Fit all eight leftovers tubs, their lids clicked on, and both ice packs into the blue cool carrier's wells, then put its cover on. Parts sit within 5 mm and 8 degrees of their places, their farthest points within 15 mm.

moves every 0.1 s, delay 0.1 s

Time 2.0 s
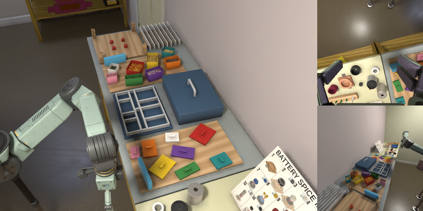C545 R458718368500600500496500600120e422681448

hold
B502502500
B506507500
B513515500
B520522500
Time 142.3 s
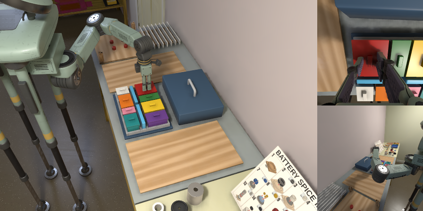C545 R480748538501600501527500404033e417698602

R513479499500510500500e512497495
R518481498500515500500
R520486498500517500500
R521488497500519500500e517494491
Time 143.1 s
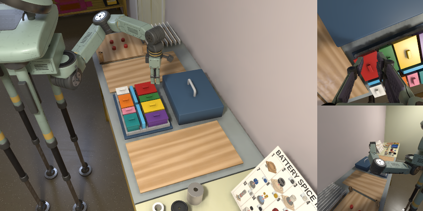C545 R496736536500600500480500402033e429693595

R523495497500519499500
R523495498500519499500
R523495498501520500500
R524496497501520500500
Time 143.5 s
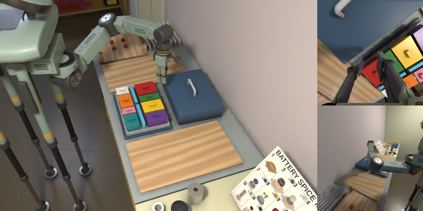C545 R506734535500600500454500411033e437694591

R524497497500520499500e514495488
R524497498500520499500e512490487
R524496498500520500500e514492486
R524497497500520500500
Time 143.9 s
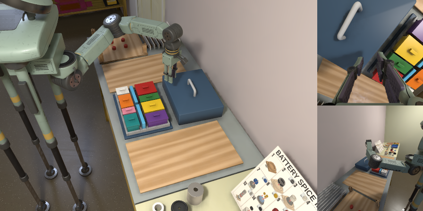C545 R514733534500600500433500426033e442692587

R524498497500520499500
R523498497500520499500
R524498497500520500500
R524498497500519500500
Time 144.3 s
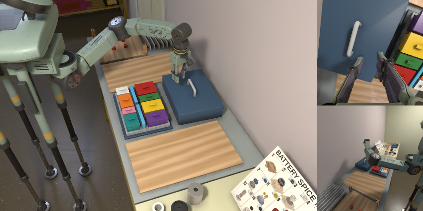C545 R525731533500600500413500451033e451693579

R524499497501518499500
R524499498501516499500
R524501497500514499500
R520503498500509500500
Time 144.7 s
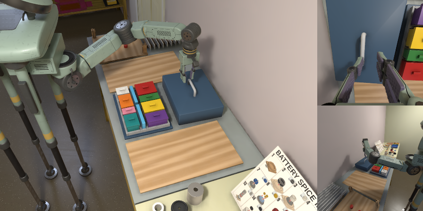C545 R535731532500600500404500472033e457694572

R515505499
R508503499500501499500
hold
hold
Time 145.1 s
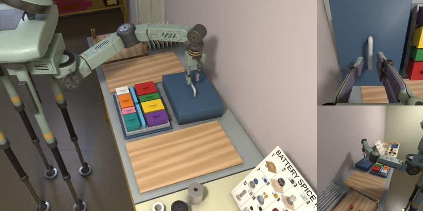C545 R539733531500600500403500476033e460694569

hold
R500507500
R500515499
R500522499
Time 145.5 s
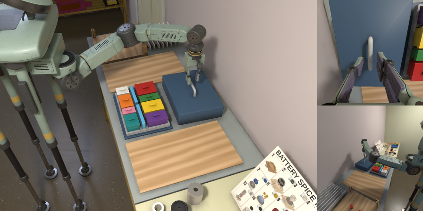C545 R539735531501600500403501476033e460696570

R499524500
R499520501
R500515500500500500467
R500508500
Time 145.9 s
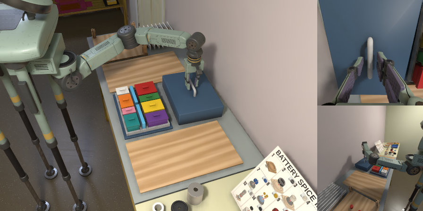C545 R539743531501600500403501476032e460700572

R500504500
R500501500
hold
hold
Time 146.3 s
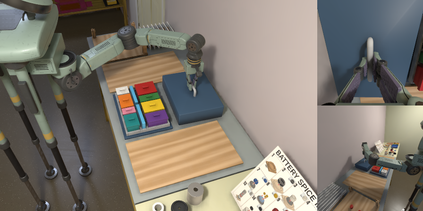C545 R539744531501600500403501476011e460700572

hold
hold
hold
R500499499
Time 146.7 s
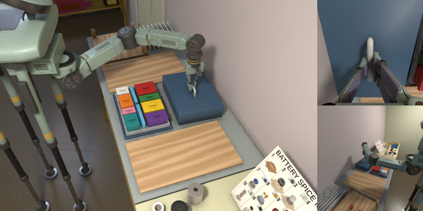C545 R539744531501600500403501476011e460700572

hold
hold
hold
R500492500
R500482500
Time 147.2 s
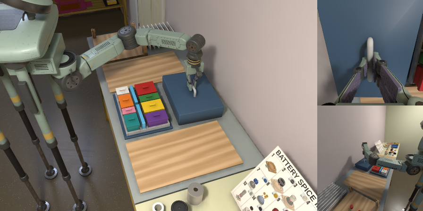C545 R539744531501600500403501476011e460700572

R499468499
R496459499
R487456496
R477458493500499500500
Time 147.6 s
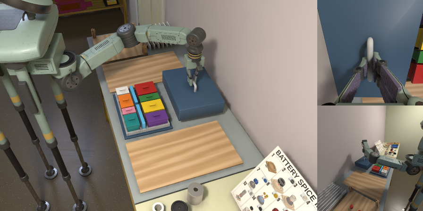C545 R538732530501600500403501476011e459692570

R463469488
R452480485
R444491483500499501500
R441497482500499501500
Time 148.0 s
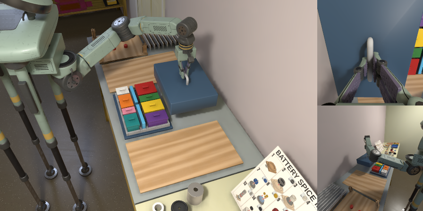C545 R522720525502600500403502475011e450687577

R441500481
R441501481
R443501482500499501500
R444501482
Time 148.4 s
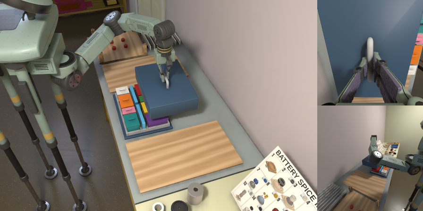C545 R501720519502600501403502474011e443686583

R447501483
R456502486499500501500
R468504490
R479504493
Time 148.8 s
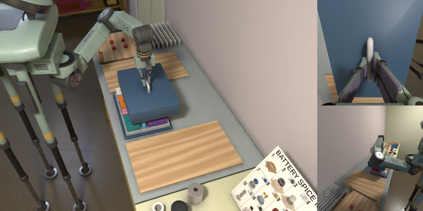C545 R480721512502600501404502473011e436684588

R490502496
hold
hold
R500499500
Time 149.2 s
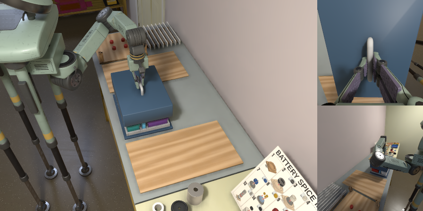C545 R475722511501600500404501473011e435684589

R500500500
R499505501
R499512502
R500520501
R500524500
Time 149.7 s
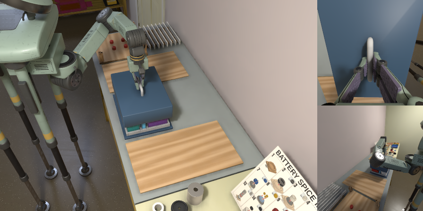C545 R474726511501600500404501473011e434686590

R500523500
R499520500
R500515500
R500513500
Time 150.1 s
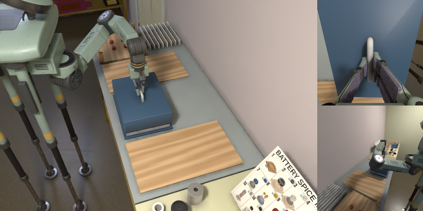C545 R474735511501600500404501473011e435690591

R500511500
R500510500
R500509500
R500509500
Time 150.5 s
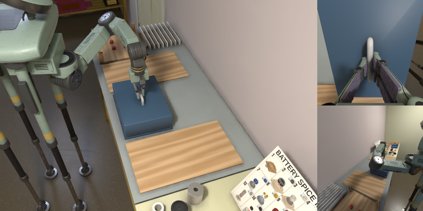C545 R475740511501600500404501473011e435692592

hold
hold
R500502500500500500522
hold
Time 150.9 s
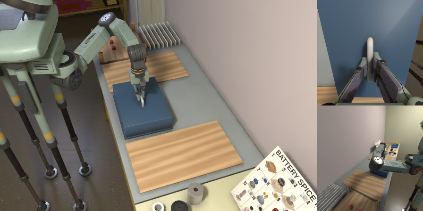C545 R475742511501600500404501473011e435693592

hold
hold
hold
hold
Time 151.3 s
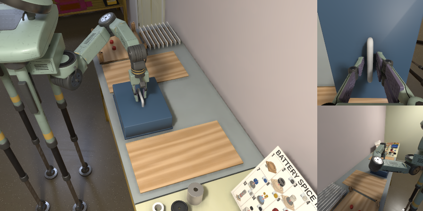C545 R475742511501600500404501473033e435693592

R500498500
R500493500
R500485500
R500474500
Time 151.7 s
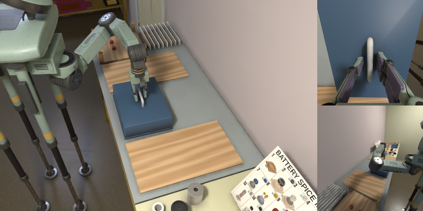C545 R475740511501600500404501473033e435691592

R500465500
R500462500
R500463500
R499473500
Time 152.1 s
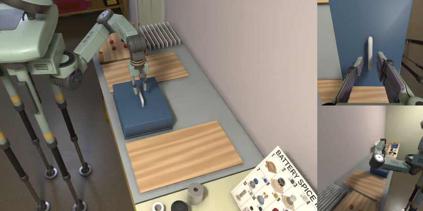C545 R475726511501600500404501473033e434685589

R499481500
R500491500
hold
hold
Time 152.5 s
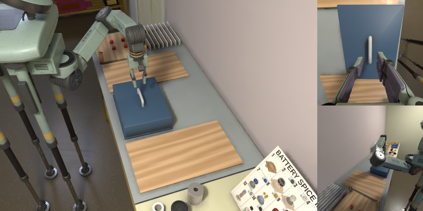C545 R474719511501600500404501473033e434683589

hold
hold
hold
hold
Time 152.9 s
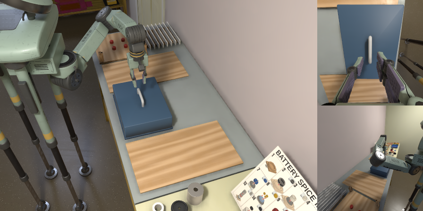C545 R474720511501600500404501473033e434683588

hold
hold
hold
hold
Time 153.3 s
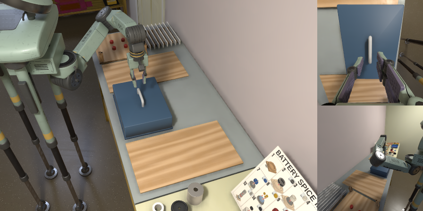C545 R474720511501600500404501473033e434683588

done
